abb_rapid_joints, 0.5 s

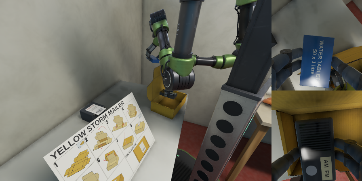R joints -39 -24 115 35 -68 106, 267 -4 139, 14 3 -99, 23 -97 0, 52, tips 0 -35 145, 12 35 146, -12 35 146. L joints -27 -7 142 27 -107 109, 384 47 373, 39 6 -92, -23 -96 -16, 44, tips 0 31 145, 12 -30 146, -12 -31 146. Torso joints 811. Base. Camera -195 663 582, 68 -55 -48, -63 -78 0
T_ROB_R: MoveAbsJ [-39.3,-24.2,114.7,34.9,-68.2,106.0], vmax, fine, tool0;
T_ROB_R: g_MoveTo 52.5;
T_ROB_R: Set_thumb [0.0,-34.7,144.9];
T_ROB_R: Set_index [11.5,34.8,146.4];
T_ROB_R: Set_middle [-11.5,34.9,146.3];
T_ROB_L: MoveAbsJ [-27.0,-6.9,141.7,27.5,-107.0,108.8], vmax, fine, tool0;
T_ROB_L: g_MoveTo 44.1;
T_ROB_L: Set_thumb [0.0,30.8,144.8];
T_ROB_L: Set_index [11.5,-30.4,146.4];
T_ROB_L: Set_middle [-11.5,-30.5,146.3];
Set_torso [810.8];
Set_base [0.0,0.0,0.0];

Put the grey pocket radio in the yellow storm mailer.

T_ROB_R: MoveAbsJ [-39.4,-21.4,98.1,39.1,-57.1,96.8], vmax, fine, tool0;
T_ROB_R: g_MoveTo 37.5;
T_ROB_R: Set_thumb [0.0,-18.9,141.4];
T_ROB_R: Set_index [11.5,21.9,144.2];
T_ROB_R: Set_middle [-11.5,21.2,143.5];
T_ROB_L: g_MoveTo 29.6;
T_ROB_L: Set_thumb [0.0,15.5,140.7];
T_ROB_L: Set_index [11.5,-17.0,143.4];
T_ROB_L: Set_middle [-11.5,-17.1,143.3];
